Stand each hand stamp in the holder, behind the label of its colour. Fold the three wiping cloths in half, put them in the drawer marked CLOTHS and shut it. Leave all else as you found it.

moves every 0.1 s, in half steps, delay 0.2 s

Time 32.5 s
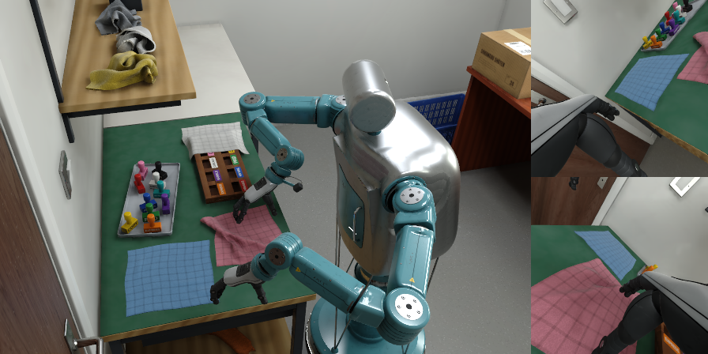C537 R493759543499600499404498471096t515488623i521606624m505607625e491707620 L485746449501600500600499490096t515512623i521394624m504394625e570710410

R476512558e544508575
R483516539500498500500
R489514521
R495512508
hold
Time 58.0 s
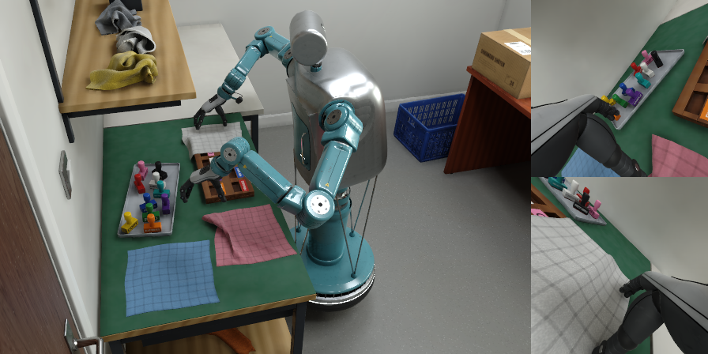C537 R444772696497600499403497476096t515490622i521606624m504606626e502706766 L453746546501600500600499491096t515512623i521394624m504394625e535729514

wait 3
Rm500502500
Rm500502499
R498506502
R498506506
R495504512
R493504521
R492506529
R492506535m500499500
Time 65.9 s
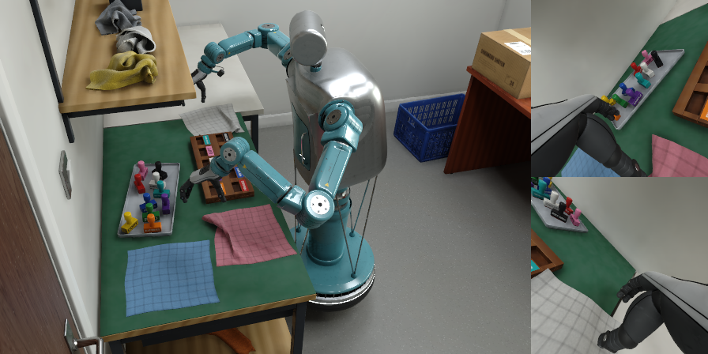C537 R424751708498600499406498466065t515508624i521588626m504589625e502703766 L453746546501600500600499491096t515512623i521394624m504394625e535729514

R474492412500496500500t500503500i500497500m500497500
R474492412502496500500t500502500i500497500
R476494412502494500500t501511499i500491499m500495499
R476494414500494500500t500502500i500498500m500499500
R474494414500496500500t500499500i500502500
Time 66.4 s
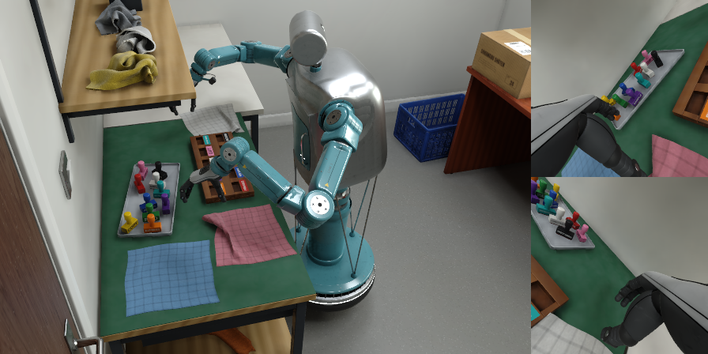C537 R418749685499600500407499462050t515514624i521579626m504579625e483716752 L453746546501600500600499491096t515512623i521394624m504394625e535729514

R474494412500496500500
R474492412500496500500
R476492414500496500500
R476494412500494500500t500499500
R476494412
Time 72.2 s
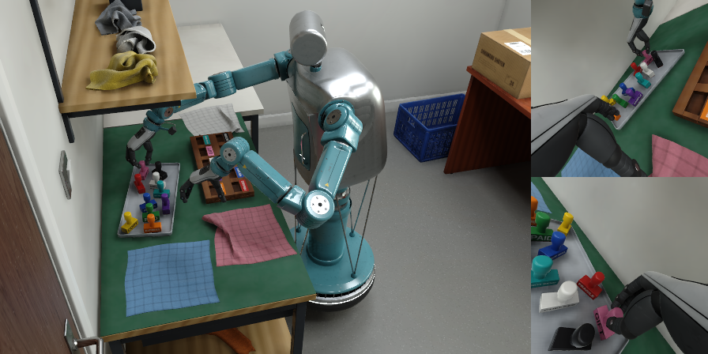C537 R390759609500600500413500451014t515531624i521559625m504561625e459714676 L453746546501600500600499491096t515512623i521394624m504394625e535729514

R500494500
R500484500
R500470500
R500454500
R502442502
R511442507500498500500
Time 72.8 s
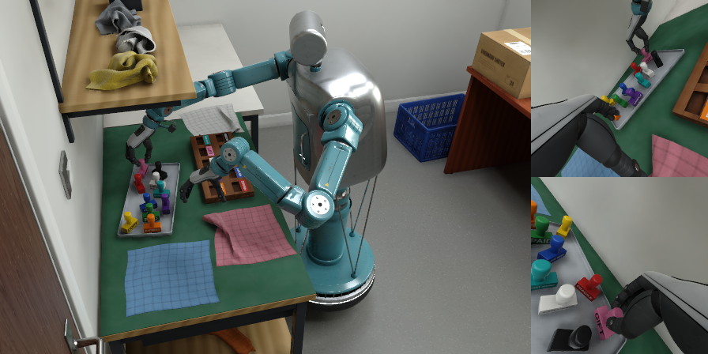C537 R390755609499600500413499451014t515531624i521559625m504561625e459713676 L453746546501600500600499491096t515512623i521394624m504394625e535729514

R523448514500496500500
R540462525500492500500t502515495i499489496m500494498
R559476536500488500500
R571486545500486498500t502517495i499488496m501493498e496526585
R578490548500484498500t502519494i499487495m501493497
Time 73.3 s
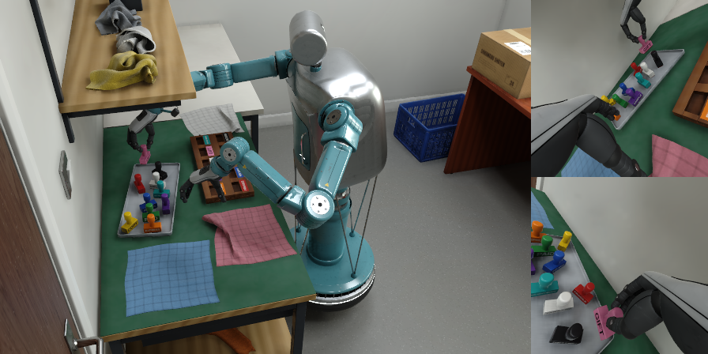C537 R395742612499600500414499449014t515531624i521559625m504561625e457708684 L453746546501600500600499491096t515512623i521394624m504394625e535729514

R580496548500484498500
R580498548502484498500
R580502548502484498500
R580508548500486498500
R580512548500486498500
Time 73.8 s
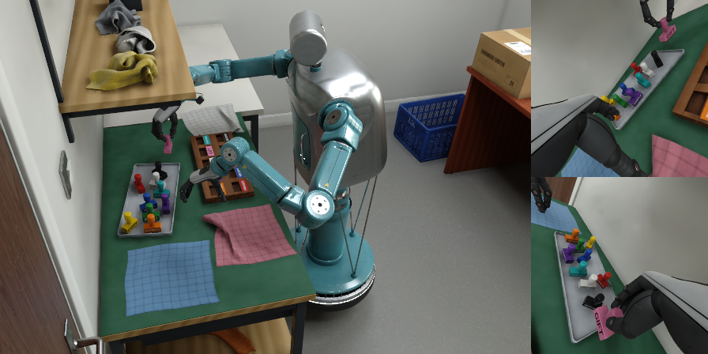C537 R414739625499600500422499437014t516531624i522559625m504560625e457714706 L453746546501600500600499491096t515512623i521394624m504394625e535729514

R578514548500484498500
R571516543502484498500
R563522538502488498500
R544532527500492498500
R527538516500494498500
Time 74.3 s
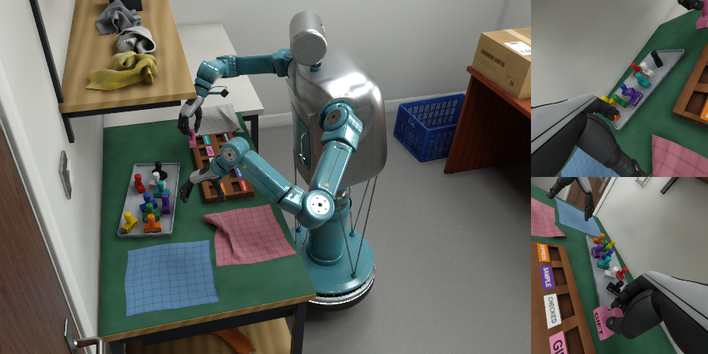C537 R435742637499600500431499427014t516531624i522559625m504560625e462717724 L453746546501600500600499491096t515512623i521394624m504394625e535729514

R513536507
R504528502
R500518500
hold
hold
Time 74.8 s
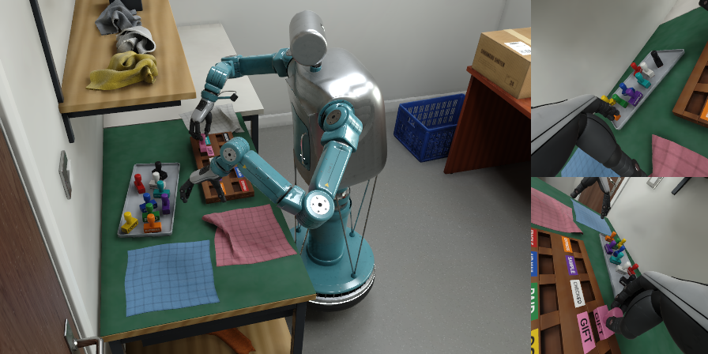C537 R441750641499600500435499424014t516531624i522559625m504560625e467721730 L453746546501600500600499491096t515512623i521394624m504394625e535729514

hold
R500500500
R500502500498498502500
R500506500498494504500
R500508500498494504500
R500510500500496502500
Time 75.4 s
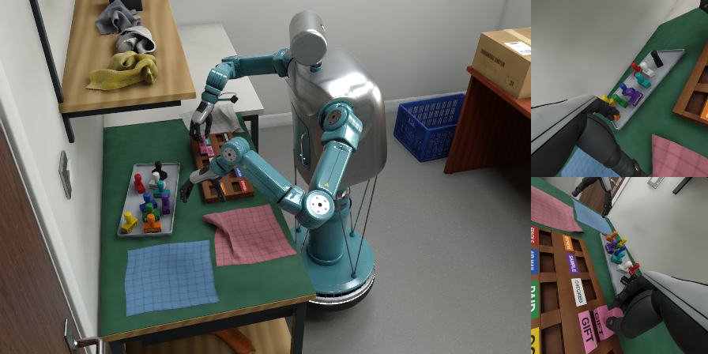C537 R442752641499600499435499424014t516531624i522559625m504560625e467722730 L453746546501600500600499491096t515512623i521394624m504394625e535729514

R500510500500498502500
R500510500
R500512502
R500512502
R500512500
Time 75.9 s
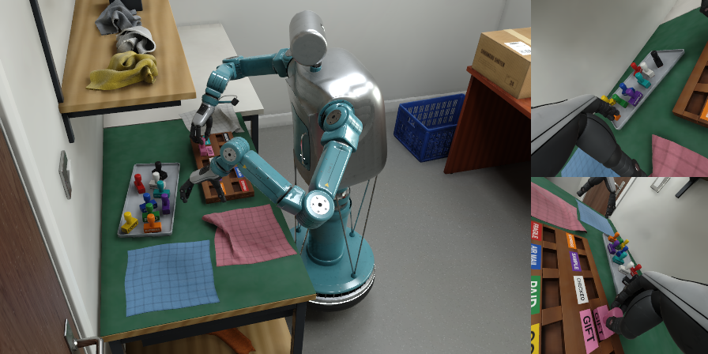C537 R441754641497600499438497422014t516531624i522559625m504560625e468723731 L453746546501600500600499491096t515512623i521394624m504394625e535729514

R500510500
R500510500
R500512500
R500512500
R500498500
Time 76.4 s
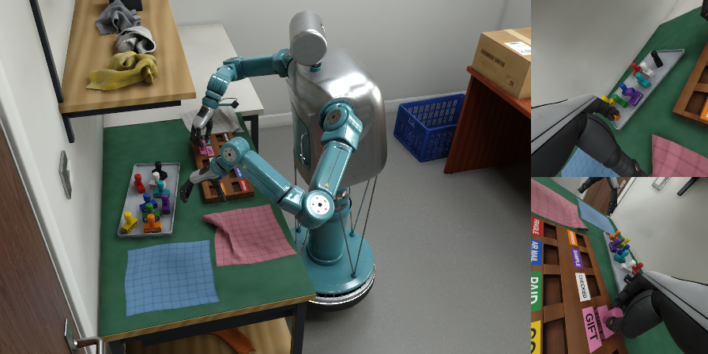C537 R441757641496600499438497422014t516531624i522559625m504560625e469724732 L453746546501600500600499491096t515512623i521394624m504394625e535729514

hold
R500500500
hold
hold
hold
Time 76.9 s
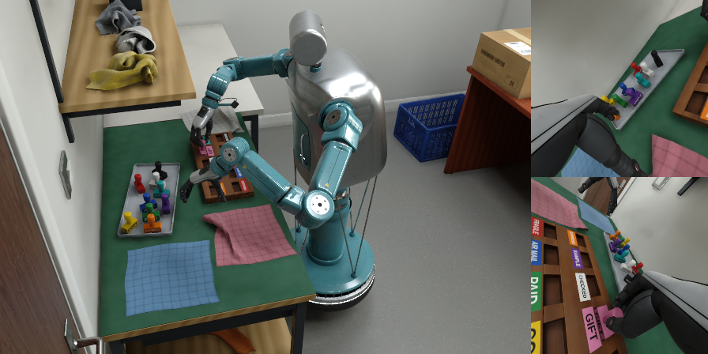C537 R441757641497600499438497422014t516531624i522559625m504560625e469724732 L453746546501600500600499491096t515512623i521394624m504394625e535729514

Rt501510498i499494498m500496499
Rt501500500i500499500m500499500
Rt500499500i500501500m500501500
Rt500499500i500501500m500502500
Rt500499500i500502500m500503500
Rt500498500i500503500m500503500
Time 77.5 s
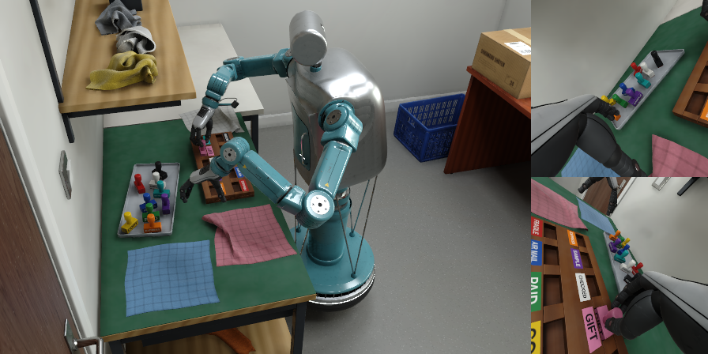C537 R441757641497600499438497422017t516529624i522560625m504561625e469724732 L453746546501600500600499491096t515512623i521394624m504394625e535729514

Rt499492500i500511500m500509500
Rt499488500i500514500m500513500
Rt500491500
R500500498
Ri499502500
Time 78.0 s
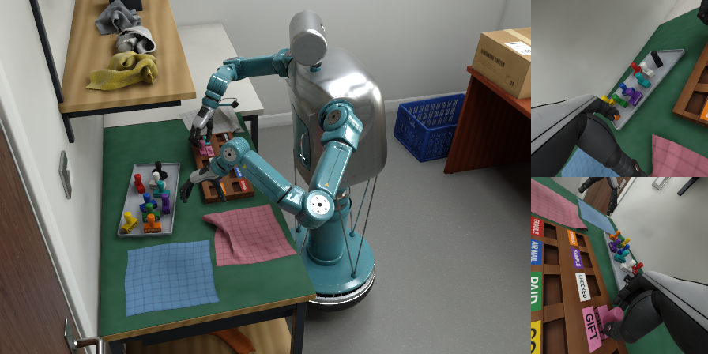C537 R441757642497600499438497422038t515520625i522573626m504573625e469724732 L453746546501600500600499491096t515512623i521394624m504394625e535729514

hold
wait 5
R500496500
R500488500
R500478500
R500466498
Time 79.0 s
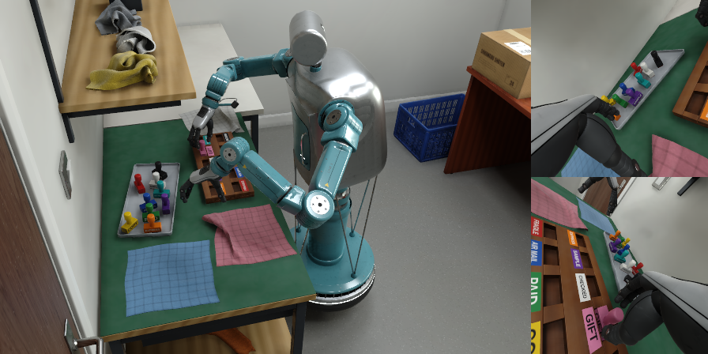C537 R441757641497600499438497422044t515517624i521576626m504576625e469724732 L453746546501600500600499491096t515512623i521394624m504394625e535729514

R496458496500502500500
R485462485500508498500
R470470474500514498500
R455482459500520498500
R444492450500524500500
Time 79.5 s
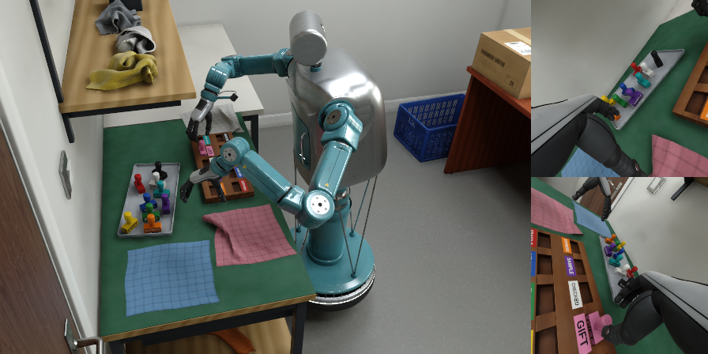C537 R440748640497600499436497423044t515517624i521576626m504576625e466721729 L453746546501600500600499491096t515512623i521394624m504394625e535729514

R436498445500528500500
R434502443500530500500
R434502443500530500500
R434502443500530500500
R434502443500528500500
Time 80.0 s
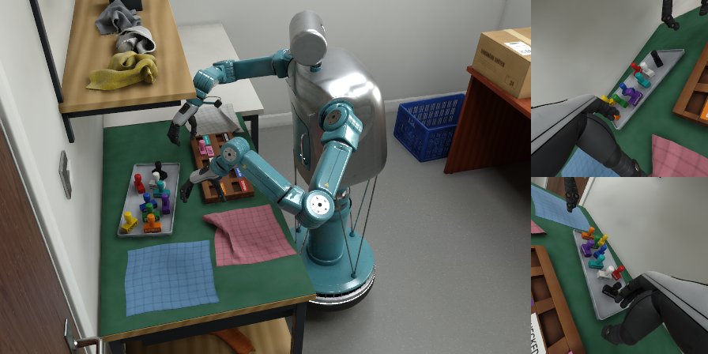C537 R425746627499600499420499440044t515517624i521576626m504576625e459719711 L453746546501600500600499491096t515512623i521394624m504394625e535729514

R436504445500528500500
R446510454500524500500
R457516463500520500500
R470526476500512500500
R483534487500506502500
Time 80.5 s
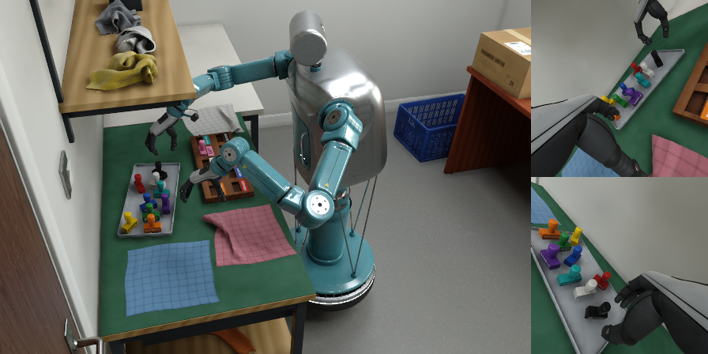C537 R409747613500600500408501462044t515517624i521576626m504576625e457715689 L453746546501600500600499491096t515512623i521394624m504394625e535729514

R494540494
R500538498
R502532500
R500524502
hold
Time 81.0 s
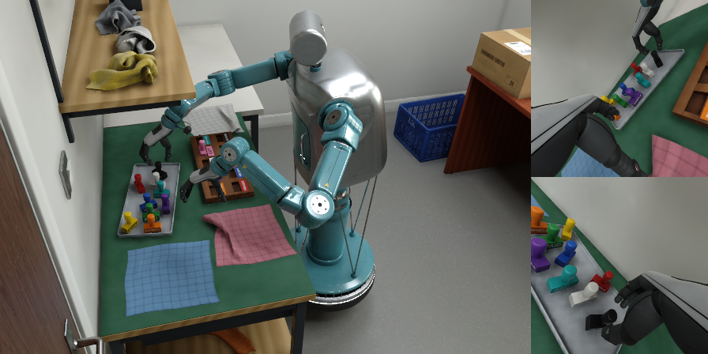C537 R405755609500600500406500467044t515517624i521576626m504576625e458717683 L453746546501600500600499491096t515512623i521394624m504394625e535729514

R500506500e498492504
R500502500
hold
hold
Rt500504500i500497500m500497500
